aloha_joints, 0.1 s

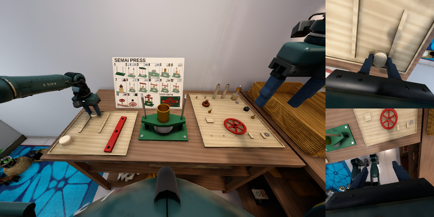R joints 133 64 -97 118 -58 109 58, 327 -271 304, 0 -1 -100, 0 -100 1, 70. L joints 100 49 -123 67 -73 70 15, 546 404 30, 0 0 -100, -3 100 0, 38. Torso joints 291. Base. Head 2 42. Camera 113 2 466, 74 2 -67, 3 -100 0
[1.751, 0.851, -2.143, 1.169, -1.273, 1.227, 0.255, 0.34, 2.313, 1.121, -1.690, 2.066, -1.017, 1.898, 1.018, 0.64, 0.291, 0.000, 0.000, 0.000, 0.027, 0.732]

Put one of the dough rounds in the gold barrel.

[1.781, 0.860, -2.139, 1.186, -1.275, 1.254, 0.264, 0.32, 2.313, 1.121, -1.691, 2.067, -1.018, 1.898, 1.019, 0.64, 0.291, 0.000, 0.000, 0.000, 0.027, 0.733]
